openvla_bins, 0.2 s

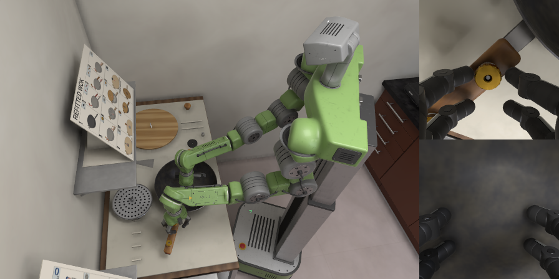R -113 243 1467, -4 63 78, -1 78 -63, 71, tips 18 -43 146, 18 43 146, -18 43 147, -18 -43 146. L -142 370 1269, -2 63 78, 83 -42 37, 29, tips 18 22 147, 18 -23 147, -18 -22 147, -18 23 147. Base. Camera 1327, 2 -63 -78

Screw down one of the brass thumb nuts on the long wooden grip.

128 128 128 128 128 128 140 128 128 128 128 128 128 128 128 128 128 128 128 132 125 131 130 74 61 58 128 128 128 128 128 128 128 128 128 128 128 128 128 128 128
